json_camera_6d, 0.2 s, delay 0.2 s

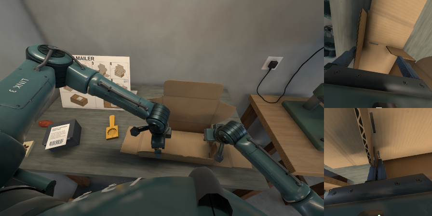R 229 137 629, 3 28 96, -100 -5 4, 2. L -10 143 576, 1 56 83, 6 -83 56, 109. Base. Head 15 46. Camera 588, 0 -70 -72
{"right": {"position": [0.229, 0.137, 0.629], "rotation": [-0.057, 0.960, -0.275, -0.998, -0.047, 0.041], "gripper": 0.002}, "left": {"position": [-0.010, 0.143, 0.576], "rotation": [-0.998, -0.047, 0.039, 0.061, -0.827, 0.559], "gripper": 0.109}, "base": [0.000, 0.000, 0.000], "head": [0.266, 0.801]}

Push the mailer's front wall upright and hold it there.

{"right": {"position": [0.229, 0.141, 0.634], "rotation": [-0.060, 0.953, -0.297, -0.998, -0.052, 0.036], "gripper": 0.000}, "left": {"position": [-0.010, 0.149, 0.583], "rotation": [-0.998, -0.048, 0.038, 0.061, -0.823, 0.564], "gripper": 0.110}, "base": [0.000, 0.000, 0.000], "head": [0.265, 0.801]}
